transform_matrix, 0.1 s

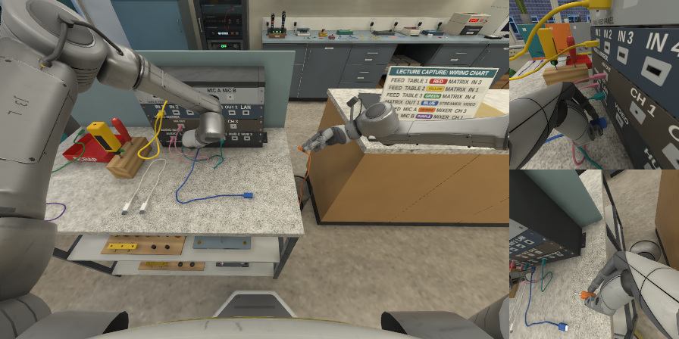R 610 -185 998, -30 85 -43, 81 -1 -59, 2, tips 16 35 134, 19 57 136, 7 48 67, -11 47 60. L 717 242 927, 53 0 -85, -1 -100 0, 4, tips 16 -37 134, 19 -67 136, 7 -48 67, -11 -47 60. Base. Head 0 48. Camera 135 -1 1410, 67 0 -75, 0 -100 0
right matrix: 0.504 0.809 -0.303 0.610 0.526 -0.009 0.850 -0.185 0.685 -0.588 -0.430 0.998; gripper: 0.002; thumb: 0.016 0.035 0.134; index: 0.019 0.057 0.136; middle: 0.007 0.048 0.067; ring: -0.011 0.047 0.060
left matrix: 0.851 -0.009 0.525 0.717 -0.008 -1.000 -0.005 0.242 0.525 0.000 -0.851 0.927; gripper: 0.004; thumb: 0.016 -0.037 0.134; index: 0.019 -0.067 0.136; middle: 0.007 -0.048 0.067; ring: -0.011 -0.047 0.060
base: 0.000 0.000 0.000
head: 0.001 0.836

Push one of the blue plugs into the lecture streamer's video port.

right matrix: 0.505 0.808 -0.303 0.610 0.526 -0.010 0.850 -0.185 0.684 -0.589 -0.430 0.998; gripper: 0.000; thumb: 0.018 0.051 0.129; index: 0.021 0.042 0.130
left matrix: 0.851 -0.009 0.526 0.718 -0.008 -1.000 -0.004 0.242 0.526 0.000 -0.851 0.928; gripper: 0.000; thumb: 0.014 -0.052 0.129; index: 0.019 -0.052 0.131; middle: 0.007 -0.049 0.067
head: 0.001 0.833
